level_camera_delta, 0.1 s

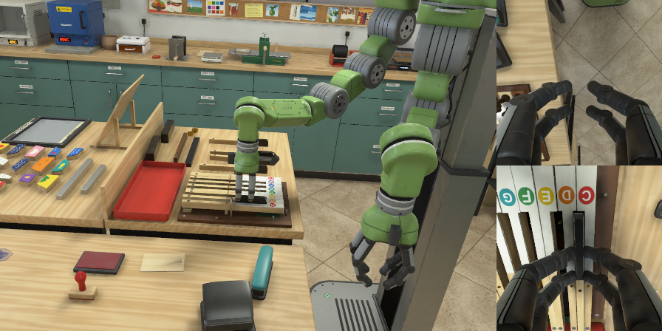R 23 608 1023, 0 100 1, -1 1 -100, 4, tips 18 -10 146, 18 11 146, -18 10 146, -18 -10 146. L 268 505 585, 0 100 0, 99 0 -12, 18, tips 19 17 147, 18 -17 146, -18 -17 146, -18 17 146. Base. Camera 677, 2 45 89, 100 -6 0

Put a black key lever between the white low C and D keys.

R500505500500500500496t500516493i500476488m500477488r500524488 L500500500500500500500t500500500i500499500m500500500r500501500 B500500500
